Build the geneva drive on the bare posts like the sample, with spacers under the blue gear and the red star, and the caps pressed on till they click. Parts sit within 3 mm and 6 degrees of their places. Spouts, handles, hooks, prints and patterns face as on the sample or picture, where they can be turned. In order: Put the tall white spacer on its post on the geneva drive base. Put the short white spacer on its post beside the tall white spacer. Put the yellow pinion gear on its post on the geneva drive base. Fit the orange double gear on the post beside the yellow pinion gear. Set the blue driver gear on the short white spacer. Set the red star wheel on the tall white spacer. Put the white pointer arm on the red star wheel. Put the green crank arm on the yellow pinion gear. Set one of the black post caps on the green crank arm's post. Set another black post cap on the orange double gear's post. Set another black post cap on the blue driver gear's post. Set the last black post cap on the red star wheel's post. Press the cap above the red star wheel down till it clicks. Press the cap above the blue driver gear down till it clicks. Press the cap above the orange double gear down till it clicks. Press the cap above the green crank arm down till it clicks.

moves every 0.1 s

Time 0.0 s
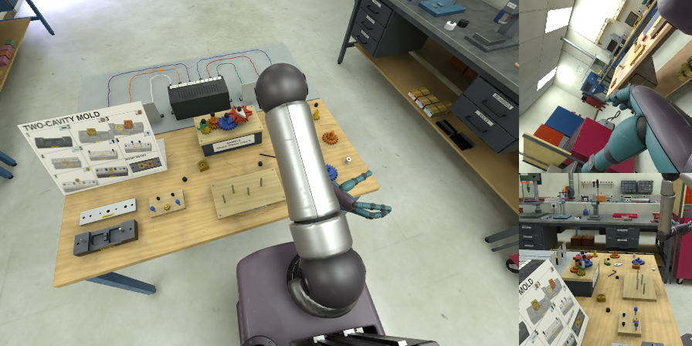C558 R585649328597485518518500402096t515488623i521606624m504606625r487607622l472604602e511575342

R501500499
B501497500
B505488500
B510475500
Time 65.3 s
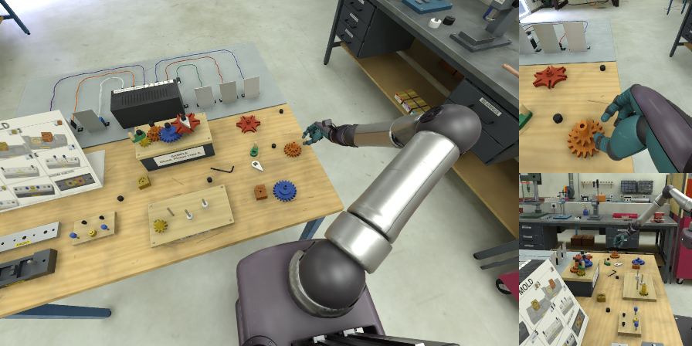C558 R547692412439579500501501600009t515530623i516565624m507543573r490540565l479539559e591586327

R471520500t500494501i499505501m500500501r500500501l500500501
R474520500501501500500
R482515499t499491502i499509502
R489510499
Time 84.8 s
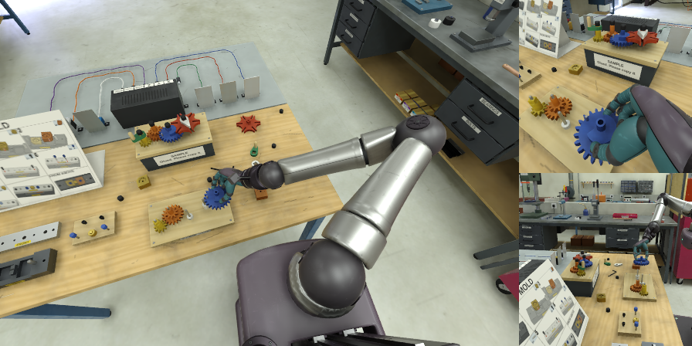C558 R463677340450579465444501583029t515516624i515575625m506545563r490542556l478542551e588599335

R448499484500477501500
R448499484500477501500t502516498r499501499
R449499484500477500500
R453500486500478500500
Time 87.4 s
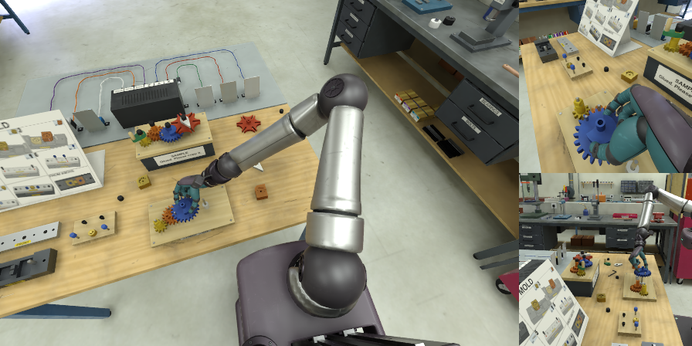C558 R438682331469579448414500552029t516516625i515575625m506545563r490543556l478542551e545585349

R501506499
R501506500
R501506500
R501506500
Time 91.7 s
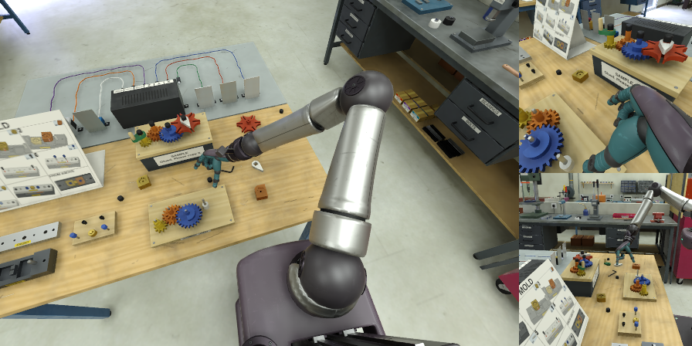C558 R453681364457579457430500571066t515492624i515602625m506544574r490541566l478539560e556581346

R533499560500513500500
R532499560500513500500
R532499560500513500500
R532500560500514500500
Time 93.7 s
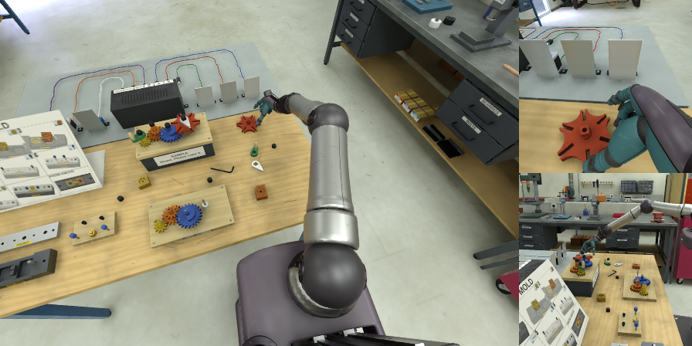C558 R497696453439579493489500599066t515492624i515602625m506544574r490541566l478539560e544609355

hold
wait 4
R500499498
hold
R500499498
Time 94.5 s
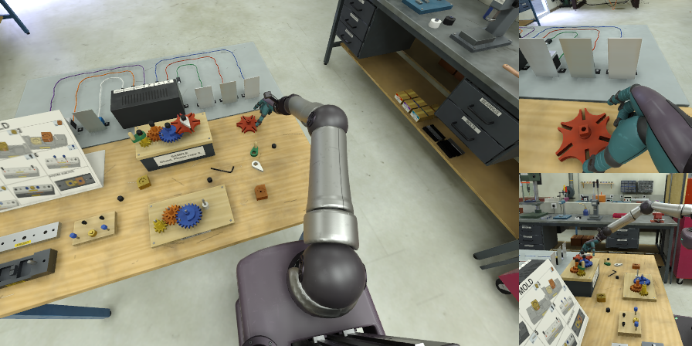C558 R497697453439579494490500599066t515492624i515602625m506544574r490541566l478539560e544610355

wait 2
R497502498
R493507497
R487514496
R482520496
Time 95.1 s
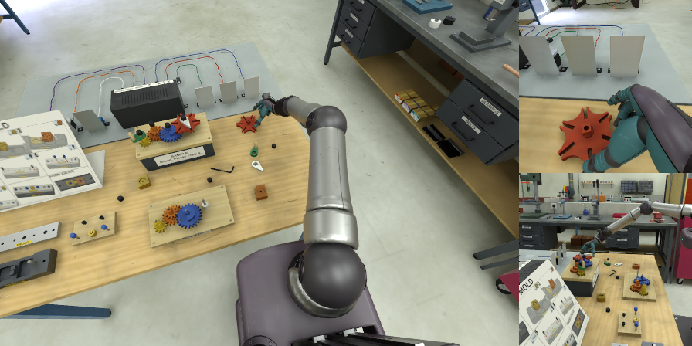C558 R495699452439579494490500599066t515492624i515602625m506544574r490541566l478539560e543612355

R481522496
R482520496
R488515497
R492509498
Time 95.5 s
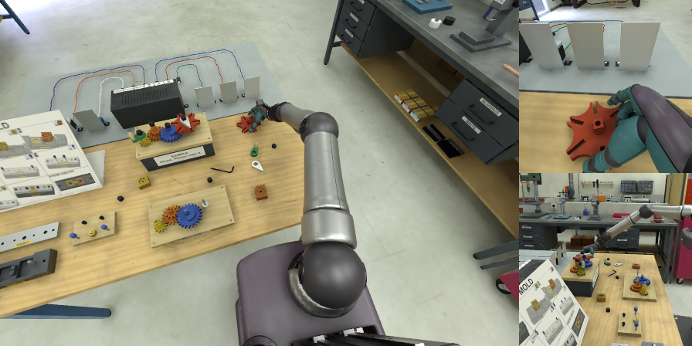C558 R489706451439579494490500599066t515492624i515602625m506544574r490541566l478539560e540617355

hold
hold
hold
hold
Rt499514501i500486501
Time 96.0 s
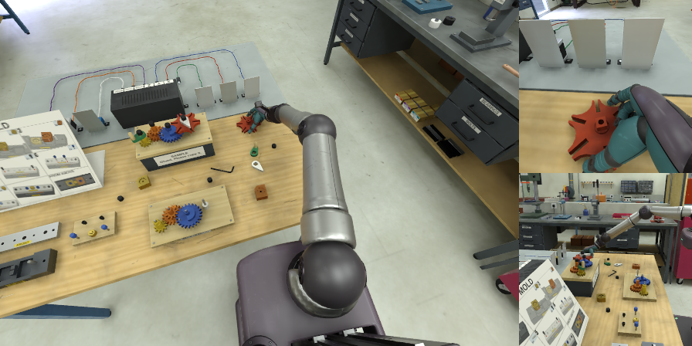C558 R488707451439579494490500599065t515492624i515601625m506544574r490541566l478539560e539619355

hold
Rt500510500i500491500
Rt500502501i500499501m500500499
Rt501508502i501492502m500500497r500500497l501500497
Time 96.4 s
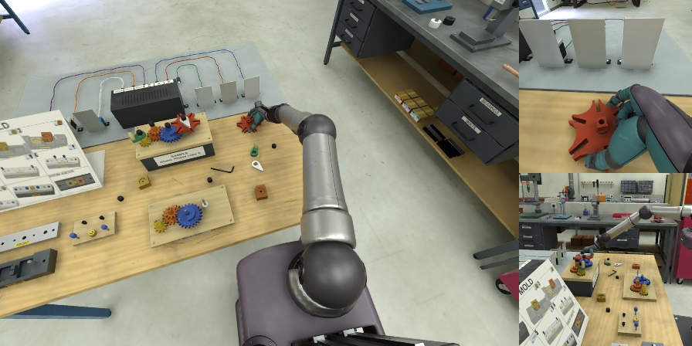C558 R488707451439579494490500599056t515499625i515595626m506544574r490541566l478539560e539619355

Rt501514502i501486502
R500498498m500500497r500500497
R500495499t500515501i500486501m500500497r500500497l501501497
R500487498m500500497
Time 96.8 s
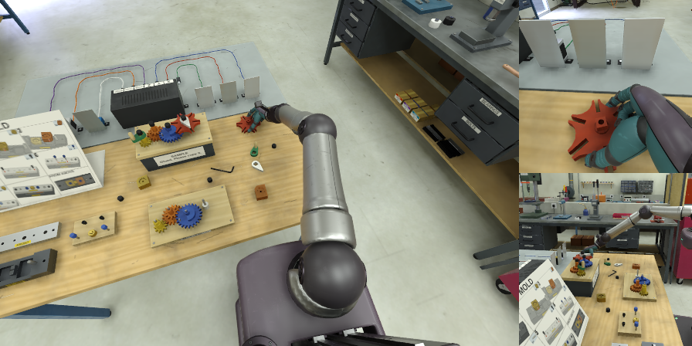C558 R488706451439579494490500599054t515500625i515594626m506544570r490540561l479540555e539618355

R500475498m500500497r500500497
R498464492m500500497r500501497l500500498
R495456483
R491453471t501514501m500500497r500501497l500500498
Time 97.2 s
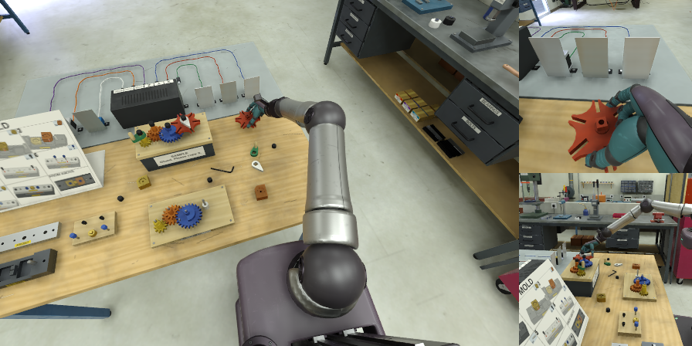C558 R487695448439579494490500600054t515500625i515594626m506544566r490541558l479540553e542607355

R487452458
R484459449500499500500
R482468444i501486501m500501498r500501499l500501499
R481481442
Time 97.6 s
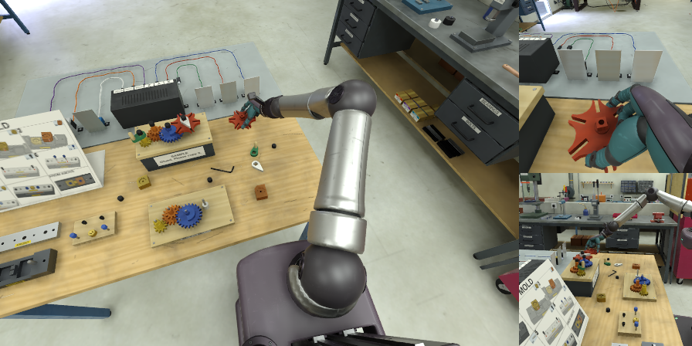C558 R482682432439579494490499600054t515500625i515593626m506544564r490542557l478541552e551589350

R481490442499499500500
R481496442
R481498442499498500500
R481499442e542525490
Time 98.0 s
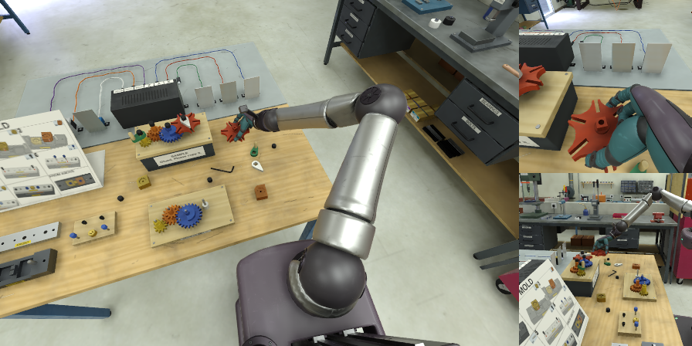C558 R475681413439579493489500599054t515500625i515593626m506545563r490542556l478541551e565588345

R481499442e538529491
R481498442
R481498443
R481498443
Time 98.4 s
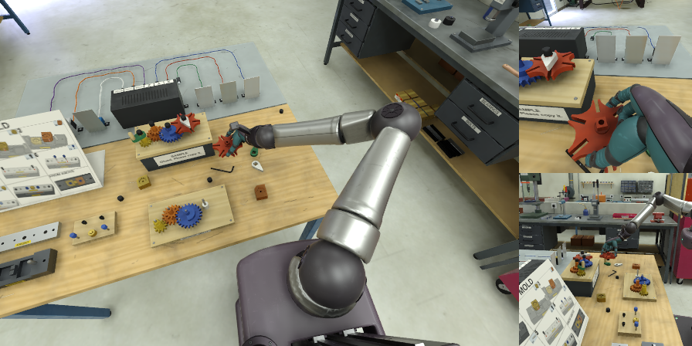C558 R469681394439579493488500599054t515500625i515593626m506545563r490542556l478541551e577597342

R481499443
R481499443500499501500e508527499
R481499443e504526501
R481499443500499500500e500526503
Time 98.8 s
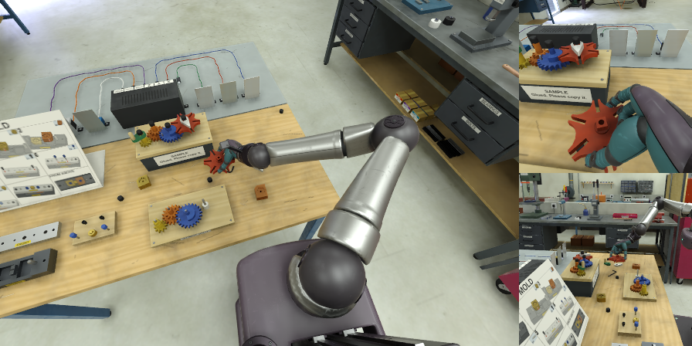C558 R463681375439579492488500599054t515500625i515593626m506545563r490542556l478541551e580606342

R481499443
R481500442500499500500
R481499442
R482500444e480522511
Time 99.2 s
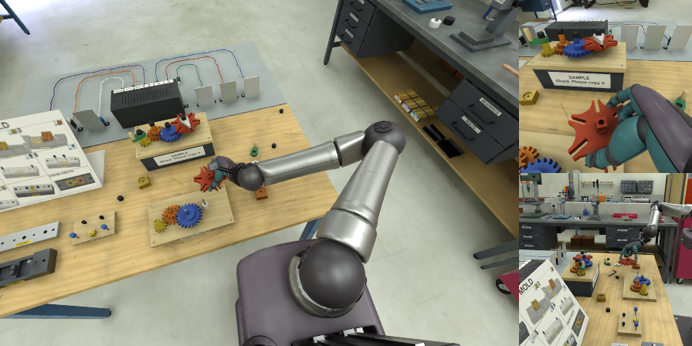C558 R456680357439579492487500599054t515500625i515593626m506545563r490542556l478541551e578613344

R483499447500499500500e477524511
R485501455e478521511
R489504466e482520508
R493507479e486516505
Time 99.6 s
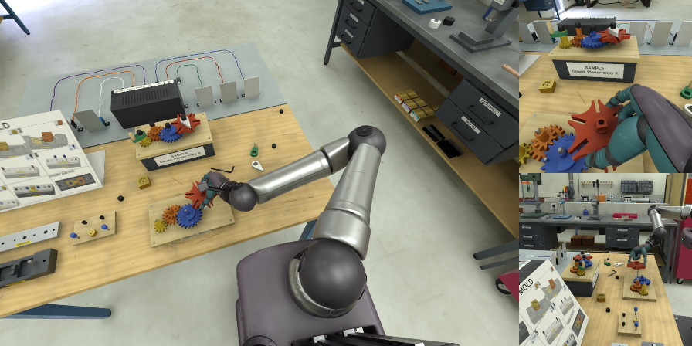C558 R452681343439579492487500599054t515500625i515593626m506545563r490542556l478541551e571621348

R497508489e492512502
R499506495e497506501
R501504498e499502500
hold
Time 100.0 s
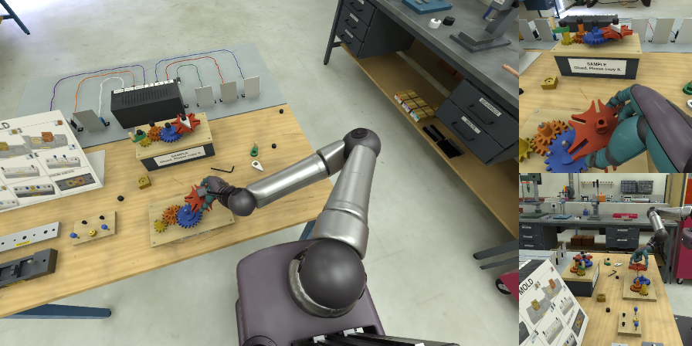C558 R451683341439579491486500599054t515500625i515593626m506545563r490542556l478541551e569624348

hold
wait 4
R501499500t502514501i500486501r499501499l500501499
hold
hold
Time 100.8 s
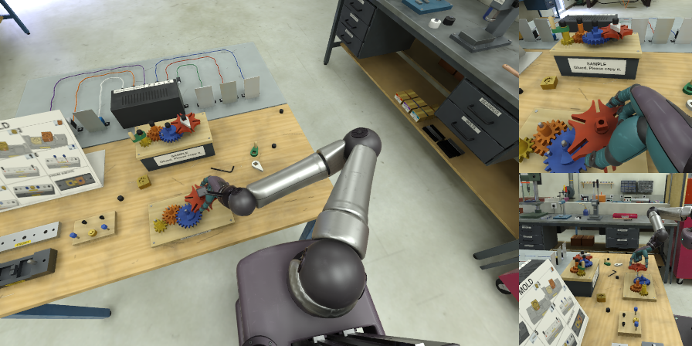C558 R451683341439579491486500599054t516500625i515593626m506545563r490543556l478542551e569623348

hold
R500500499
R500502499501499499500
R500504499502499497500
R500505500502499497500
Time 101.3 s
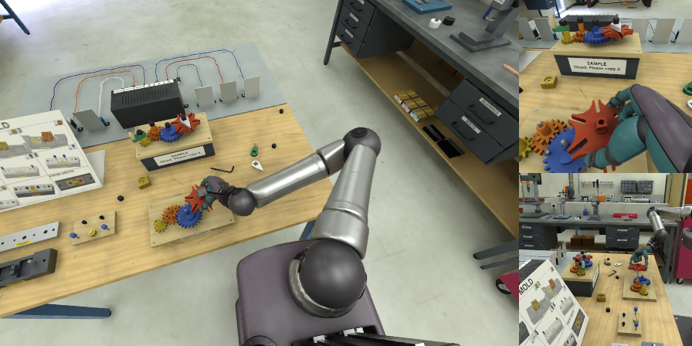C558 R451684341440580492486500599054t516500625i514593626m506545563r489543556l478542550e568623349

R500506499t499514501i501486501
R500507499
R500507499
R501507499
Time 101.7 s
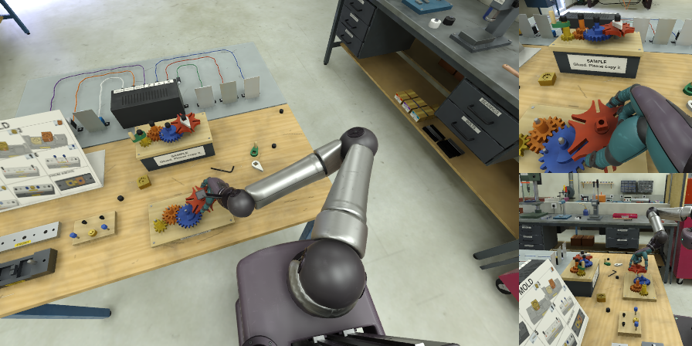C558 R451687341442581492485499599054t515500625i515593626m506545563r489543556l478542550e567624349

R501506499
R501506499
R500506499
R500507499
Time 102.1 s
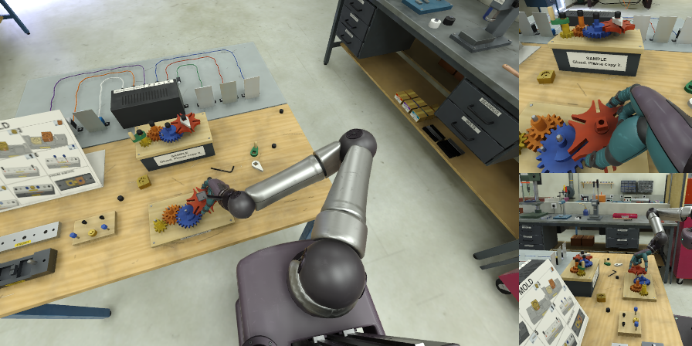C558 R451689341442581492485499599054t515500625i515593626m506545563r489543556l478542550e567625349

R500507499
R501507500
R501507500
R501506499
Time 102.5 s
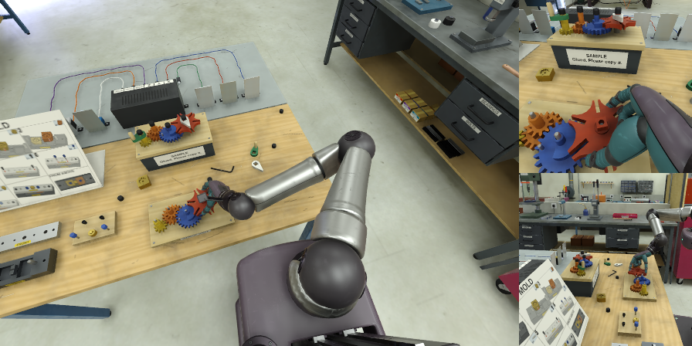C558 R451692341442581492485499599054t515500625i515593626m506545563r489543556l478542550e566627349

R501506499e502506499
R500506499e501507499
R501507499e500508498
R501507499e500506499
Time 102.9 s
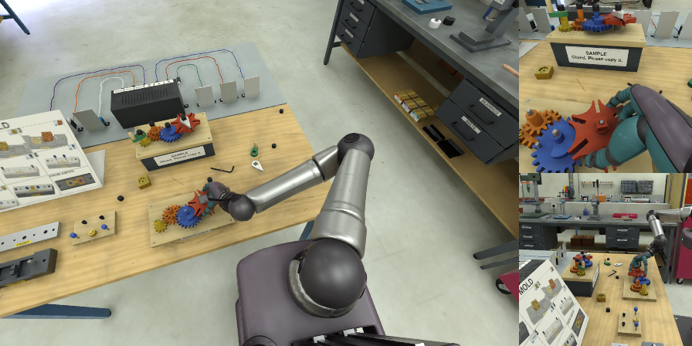C558 R451694341442581492485499599054t515500625i515593626m506545563r489543556l478542550e567629348

R501506499e500505499
R500504500e501505499
Re499501500
hold
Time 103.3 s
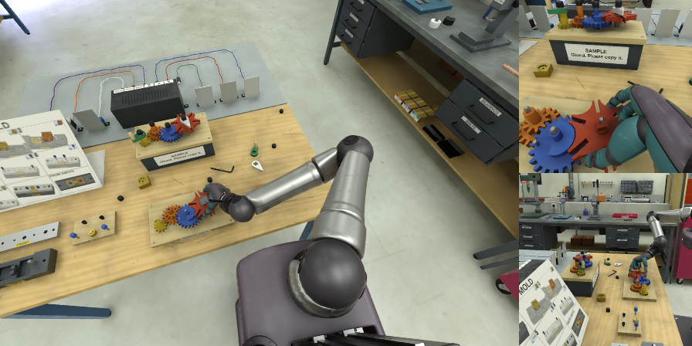C558 R451696341442581492485499599054t515500625i515593626m506545563r489543556l478542550e567631348

R501500499
hold
hold
hold
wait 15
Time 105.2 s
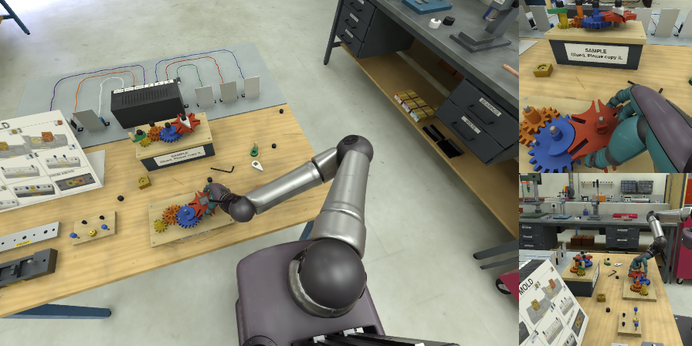C558 R451696341442581492485499599055t515499625i515593626m506545563r489543556l478542550e567631348

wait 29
R500499499t500511501i501488501
Rt500504501i500496501
R500498499t500499500i500501500
R500497500t500497500i500503500
R501495500t500497500i500503500
R501491500
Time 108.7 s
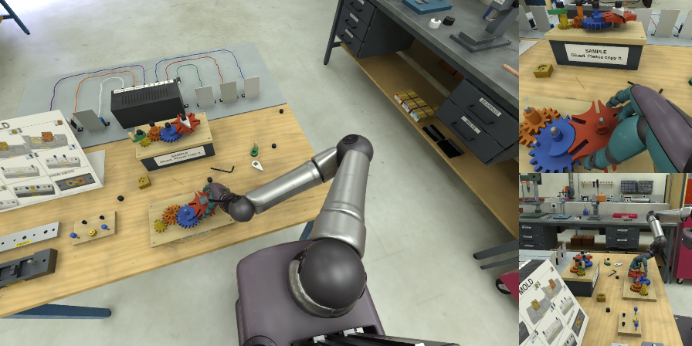C558 R451695341442581492485499599060t515496625i515597626m506545563r489543556l478542550e566630348

R501480500t500499500i500502500m500499504r500499502l500499501e502487501
R503469501t500498499i500502499m500500506r500498506l501498505e504480500
R509465507500502500500i500503499m500500506r500499504l501498504
R518468514500504500500t500498499m500500506r501497504l501499506
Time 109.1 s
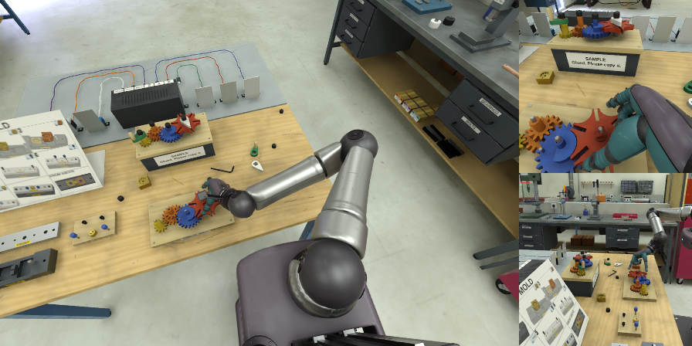C558 R452687342442581493486499599061t515494625i515597626m506544568r490541560l478540554e568624348

R529478525500507500500t500498500m500499505r501498504
R539487534500509501500l500499504e541482478
R545495540500511501500m500500502r500500502l500500502
R548498542500511501500r500500502l500500501
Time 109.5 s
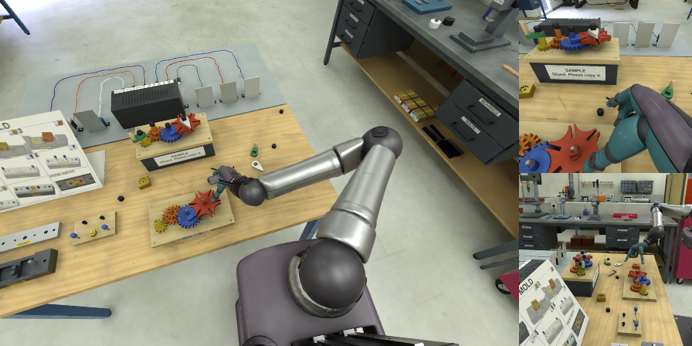C558 R463682352441581498495499600064t515492624i515598626m506543573r491539564l478539559e580617343

R549500542500512501500e540487471
R549500543500512501500r500501501e538490470
R549501542500512501500r499501501e533491471
R548503543500512501500i500503499e529494473
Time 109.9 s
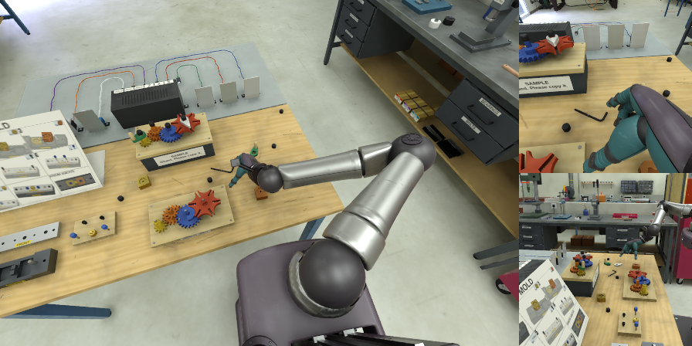C558 R479682367440580506509499600064t515492624i515598626m506544574r490540566l478539559e593613333

R548510543500512501500e524499476
R547519543500512501500
R545530540500511501500
R541537535500510501500e512529485
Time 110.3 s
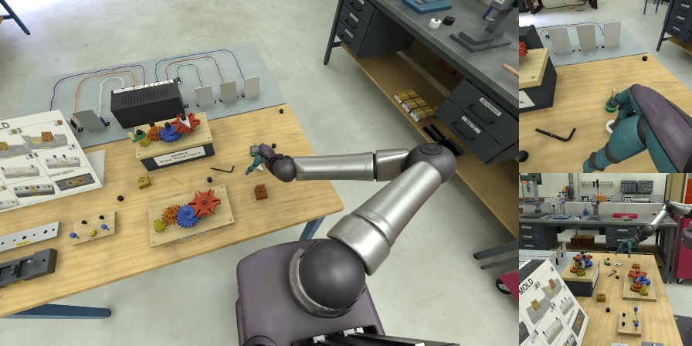C558 R494687382440579514522500598064t515492624i515598626m506544574r490540566l478539559e600614326

R530538525500508500500e507532490
R519534515500505500500e504529493
R509523507e501522496
R504514503e500513498
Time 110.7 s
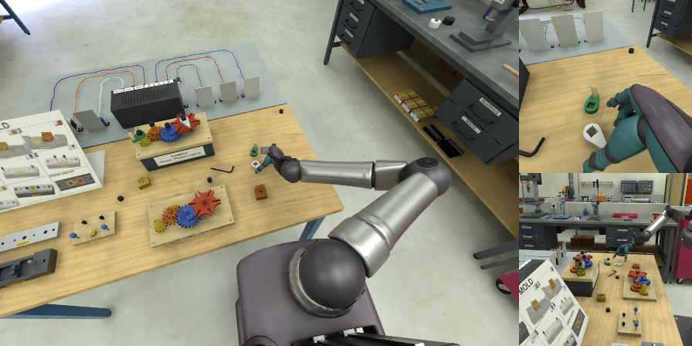C558 R503699390441579517529500596064t515492624i515598626m506544574r490540566l478539559e602624323

R501506501
hold
hold
hold
hold
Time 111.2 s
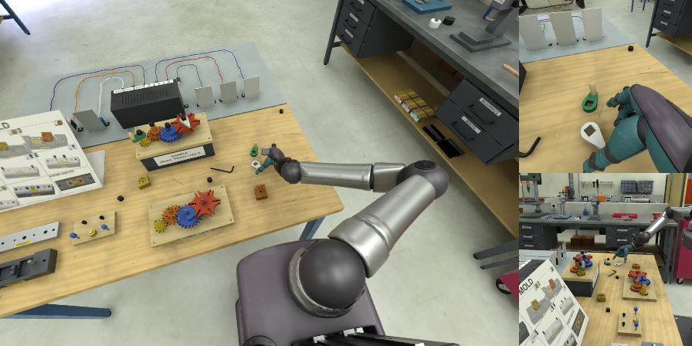C558 R503700390441579518529500596064t515492624i515598626m506544574r490540566l478539559e602625323

hold
hold
R499499498
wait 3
Rt500506500i500498499
Rt500512500i500492499
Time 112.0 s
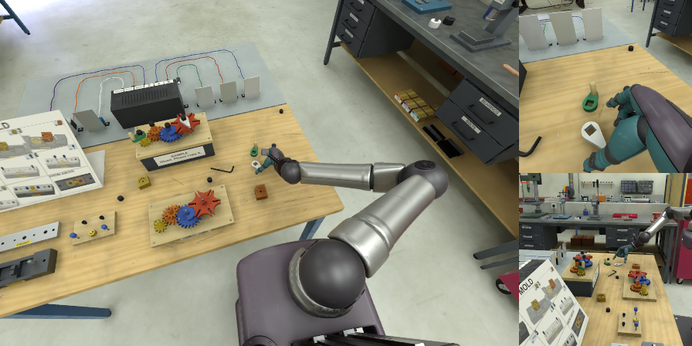C558 R503700390441579518529500596059t515496625i515596627m506544574r490540566l478539559e602625323

Rt500511500i500493499
Rt500510499i500495498
Rt500511500i500492499
Rt500511500i500488500
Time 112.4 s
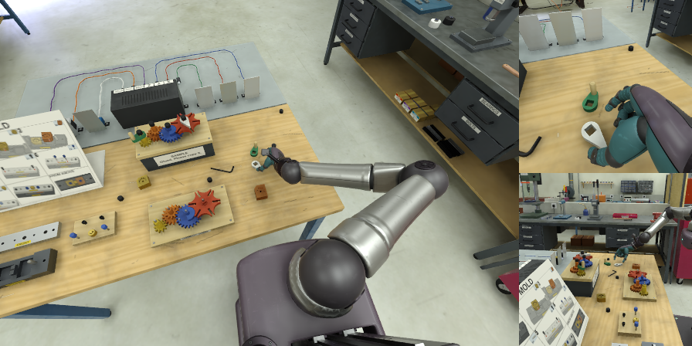C558 R503700390441579518529500596039t515510624i515585625m506544574r490540566l478539559e602625323

Rt500508500m500500499r500500499
Rt500502500i500496500m500500501r501500500
Rt500503500i500495500m499500500
Rt501516497i502482497m500500498r500500498l501500498
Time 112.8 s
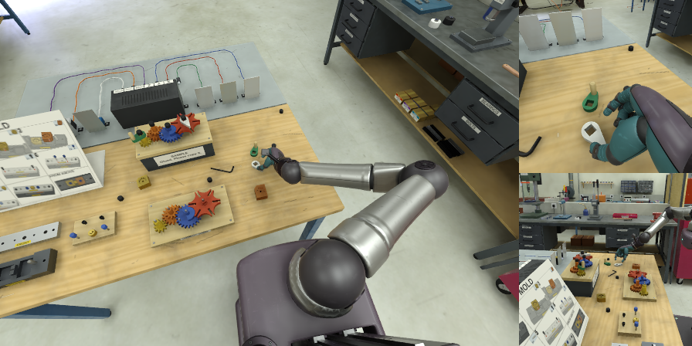C558 R503700390441579518529500596028t515517624i515576625m506544574r491540566l478539559e602625323

R500500500t500504499i500494499m500500499r499500500l501500500
R498502500t500496500i500506500m500500501
R495504501
R491509502r500500501l500500501
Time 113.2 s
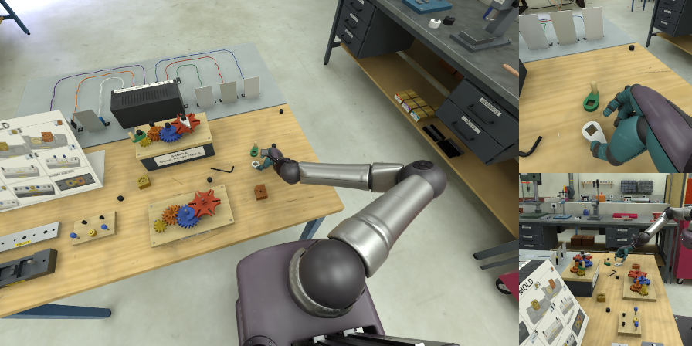C558 R502701390441579518529500596029t515517624i515577625m506544574r490540566l479539559e601626323

R488512503
R487514503
R488513502
R492510502
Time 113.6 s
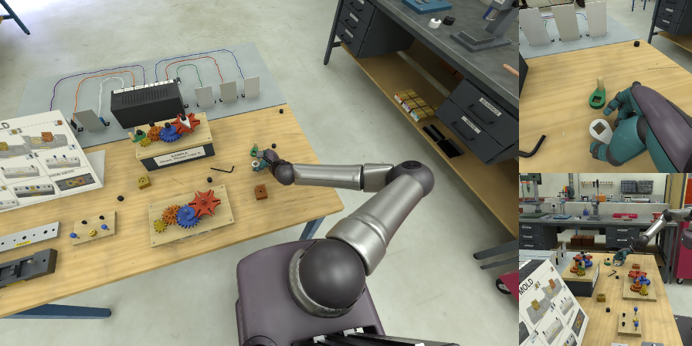C558 R498706391441579518529500596030t515516624i515578625m506544574r490540566l479539560e598630326

R495506501
hold
hold
hold
Rt500506500i500495500
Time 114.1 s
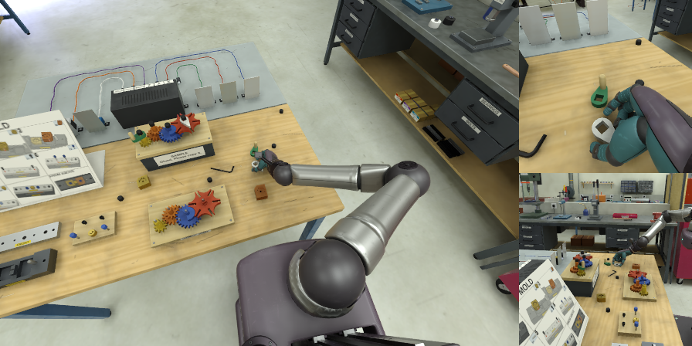C558 R497707392441579518529500596030t515516624i515578625m506544574r490540566l479539560e597632327

Rt500512500i500489500
Rt500512500i500489500
Rt500510500i500489500
Rt500501500i500499500r500500499
Rt500506498i501493498m500500497r500500498l500500498
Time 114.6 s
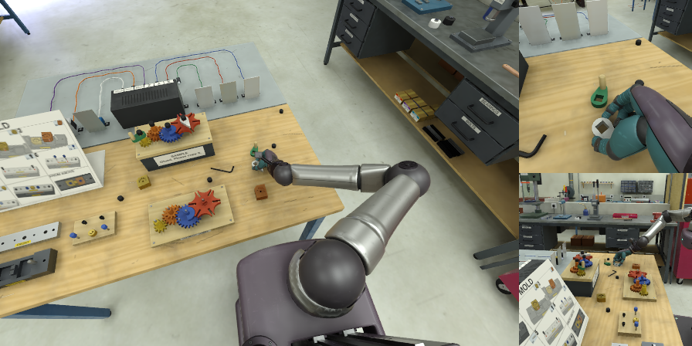C558 R497707392441579518529500596017t515524625i515570626m506544574r490540566l479539560e597632327

Rt501512496i502488496r500500497l501500497
Rm500500497r500500497
R500499499t501515497i501487497m500500497r500500497l501501497
R500496499m500500497r500500497
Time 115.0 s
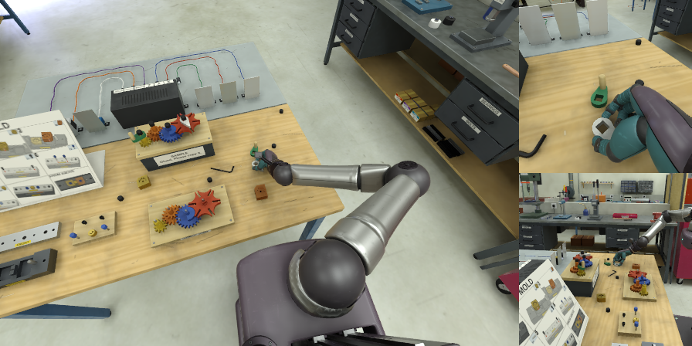C558 R497707392441579518529500596016t515525624i516569625m506544570r490540563l479540556e597632327

R500492499t501514497m500500497r500500497l500500498
R499481498i502486497m500500497r500500497l500500498
R497470496e502480502
R490459489500501500500m500500497r500501497l500501498
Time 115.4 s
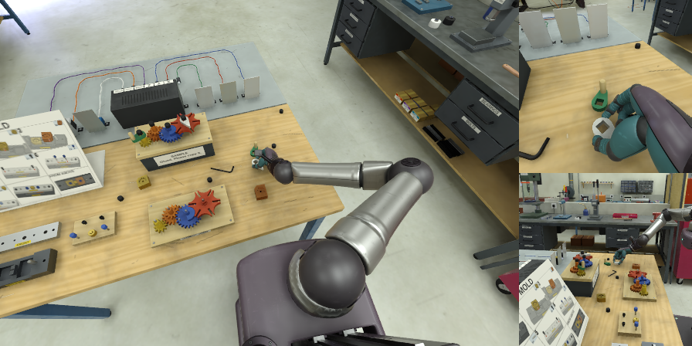C558 R497702391441579518529500596016t515526624i516569625m506544567r490540559l479540554e597628327

R483453481
R474452470500501500500m500500497l500501498
R466455462500501500500e485483516
R461465457500502500500m500501498r500501499e478497521
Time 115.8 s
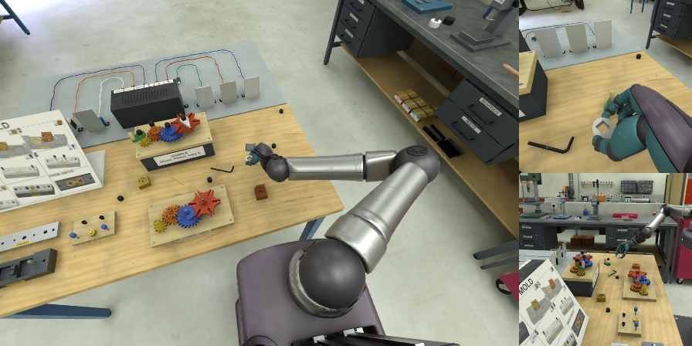C558 R489686383441579519531500595016t515526624i516569625m506544563r490541557l478541552e595619331

R459476455e472506525
R459487454500502500500e465515528
R459495454r500502499
R459498454500502500500
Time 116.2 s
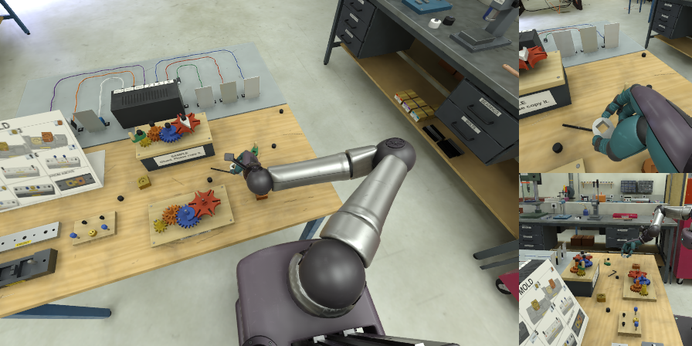C558 R476681369442579520533500594016t515526624i516569625m506545562r490542556l478541551e584623339

R459500454e445525529
R459500454500502500500
R459500454
R461499456500502500500
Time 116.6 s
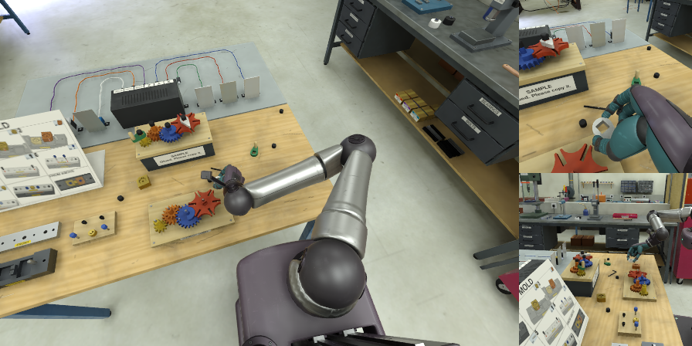C558 R462681353442579521535500594016t515526624i516569625m506545562r490543556l478541551e565630349

R464500459e435523513
R472503468
R481506477500501500500
R490507487
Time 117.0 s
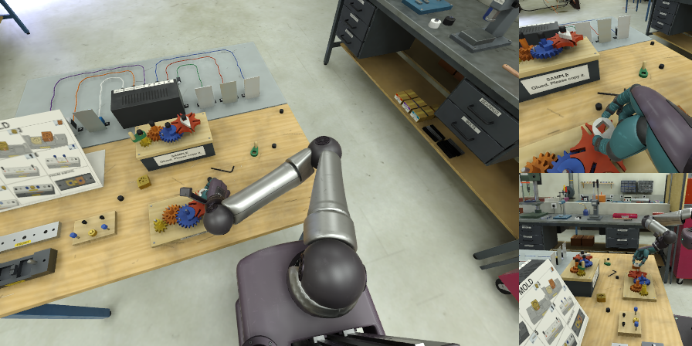C558 R452681342443579522536500593016t515526624i516569625m506545562r490543556l478541551e547637352

R496507494
R499505497
R501503499
hold
